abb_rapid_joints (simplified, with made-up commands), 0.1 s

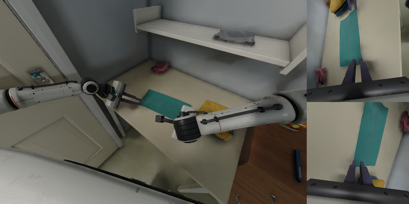R joints 92 15 -114 121 45 -86 35, 449 -49 831, 61 -6 -79, 78 -16 61, 15. L joints 60 70 -79 109 90 -33 -80, 513 209 832, 45 -56 -70, -77 15 -61, 15. Torso joints 320. Base. Head 14 49. Camera 146 19 1286, 64 16 -75, 25 -97 0
T_ROB_R: MoveAbsJ [92.4,15.4,-114.3,120.8,45.0,-85.8,35.2], v10, fine, tool0;
T_ROB_R: g_MoveTo 14.8;
T_ROB_L: MoveAbsJ [60.5,69.6,-79.3,108.7,89.7,-33.2,-80.2], v10, fine, tool0;
T_ROB_L: g_MoveTo 15.3;
Set_torso [320.1];
Set_base [0.0,0.0,0.0];
Set_head [14.4,48.7];

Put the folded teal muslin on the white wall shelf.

T_ROB_R: MoveAbsJ [93.4,15.2,-113.0,122.4,47.6,-86.8,35.9], v80, fine, tool0;
T_ROB_L: MoveAbsJ [61.4,71.0,-79.0,111.7,88.6,-35.4,-77.1], v150, fine, tool0;
Set_torso [319.2];
Set_base [0.0,-0.1,0.0];
Set_head [14.3,48.6];
